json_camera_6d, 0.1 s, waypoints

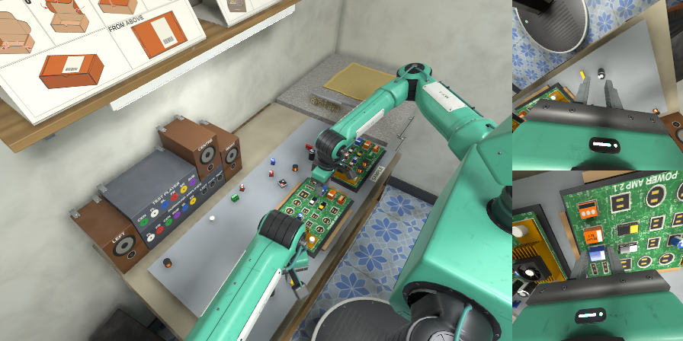R 233 62 1043, 4 68 73, -62 59 -51, 37. L 57 260 712, 4 69 73, -98 16 -9, 29. Base. Camera 867, -4 -68 -73
{"right": {"position": [0.233, 0.062, 1.043], "rotation": [0.780, 0.434, -0.450, -0.624, 0.591, -0.511], "gripper": 0.037}, "left": {"position": [0.057, 0.260, 0.712], "rotation": [0.183, 0.710, -0.680, -0.982, 0.162, -0.095], "gripper": 0.029}, "base": [0.000, 0.000, 0.000]}

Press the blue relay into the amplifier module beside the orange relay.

{"right": {"position": [0.233, 0.063, 1.044], "rotation": [0.779, 0.433, -0.453, -0.625, 0.585, -0.517], "gripper": 0.038}, "left": {"position": [0.056, 0.260, 0.712], "rotation": [0.183, 0.710, -0.680, -0.982, 0.163, -0.095], "gripper": 0.029}, "base": [0.000, 0.000, 0.000]}
